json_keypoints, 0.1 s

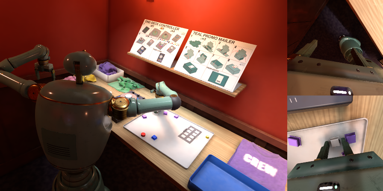R 505 -432 23, 0 0 -100, 90 -44 0, 40. L 366 399 199, 0 1 -100, 0 -100 -1, 110. Base. Camera -717 -453 826, 87 10 -49, 18 -98 11
{"right": {"points": [504.9, -432.3, 143.1, 478.0, -418.8, 23.2, 531.7, -445.1, 23.1]}, "left": {"points": [366.8, 398.2, 319.0, 366.5, 334.0, 198.6, 366.4, 464.0, 199.4]}, "base": [0.0, 0.0, 0.000]}

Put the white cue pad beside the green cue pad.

{"right": {"points": [505.2, -432.3, 142.6, 496.3, -427.6, 22.6, 514.3, -436.3, 22.6]}, "left": {"points": [366.7, 398.3, 318.9, 366.5, 334.0, 198.5, 366.3, 464.0, 199.3]}}
